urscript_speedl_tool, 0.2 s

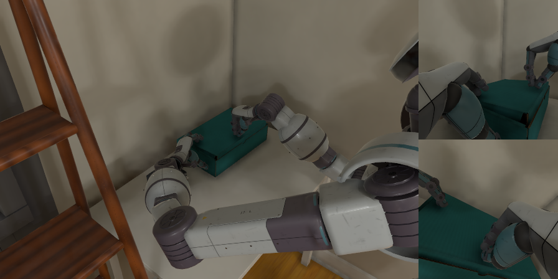R 111 864 1256, -12 98 18, -54 -22 81, 0, tips 21 49 153, 30 64 155, 6 63 154. L -45 908 1172, 56 64 52, 20 51 -84, 108, tips 21 6 153, 30 -122 155, 5 -122 154. Base. Camera 999, -1 58 81, 100 1 0

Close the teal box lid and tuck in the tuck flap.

speedl(in_tool([0.000, -0.008, 0.032, 0.00, 0.00, 0.00]), a=5) # right
rq_move(255) # right
set_thumb([0.000, 0.000, 0.000]) # right
set_index([0.000, 0.000, 0.000]) # right
set_middle([0.000, 0.000, 0.000]) # right
speedl(in_tool([0.000, 0.000, 0.000, 0.00, 0.00, 0.00]), a=5) # left
rq_move(27) # left
set_thumb([0.000, 0.000, 0.000]) # left
set_index([0.000, 0.000, 0.000]) # left
set_middle([0.000, 0.000, 0.000]) # left
set_base([0.000, 0.000, 0.00])
